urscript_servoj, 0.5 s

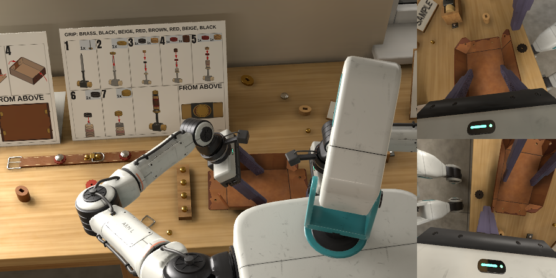R joints 76 33 -85 117 78 -85 0, 375 -65 62, 2 14 -99, 99 -13 1, 0. L joints 67 34 -81 86 99 -61 -54, 481 32 20, -7 -57 -82, -99 12 0, 82. Torso joints 334. Base. Camera -490 271 1407, 63 -7 -77, -14 -99 -2
servoj([1.3271, 0.5838, -1.4759, 2.0437, 1.3652, -1.4870, 0.0013]) # right
rq_move(255) # right
servoj([1.1627, 0.5982, -1.4076, 1.4991, 1.7344, -1.0723, -0.9480]) # left
rq_move(92) # left
set_torso([0.334])
set_base([0.000, 0.000, 0.0000])

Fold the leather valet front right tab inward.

servoj([1.2681, 0.5724, -1.5097, 1.9355, 1.3096, -1.4270, -0.0882]) # right
rq_move(253) # right
servoj([1.1599, 0.5923, -1.4132, 1.4906, 1.7286, -1.0713, -0.9467]) # left
rq_move(91) # left
set_base([0.000, 0.000, 0.0001])
